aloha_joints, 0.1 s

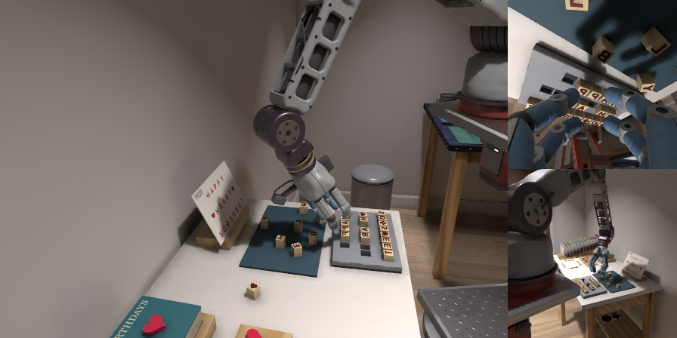R joints -23 61 90 1 59 93, 632 191 79, -47 -17 -87, 32 -95 1, 26, tips 18 -21 146, 18 21 147, -18 20 146, -18 -20 146. Torso joints 553. Base. Camera 800 862 491, 0 -92 -40, -100 3 -6
[-0.396, 1.058, 1.578, 0.026, 1.028, 1.621, 0.20, 0.018, -0.021, 0.146, 0.018, 0.021, 0.147, -0.018, 0.020, 0.146, -0.018, -0.020, 0.146, 0.553, 0.000, 0.000, 0.000]

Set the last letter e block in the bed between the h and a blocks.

[-0.325, 1.070, 1.542, 0.217, 1.029, 1.800, 0.21, 0.018, -0.021, 0.146, 0.018, 0.021, 0.147, -0.018, 0.020, 0.146, -0.018, -0.020, 0.146, 0.553, 0.000, 0.000, 0.000]
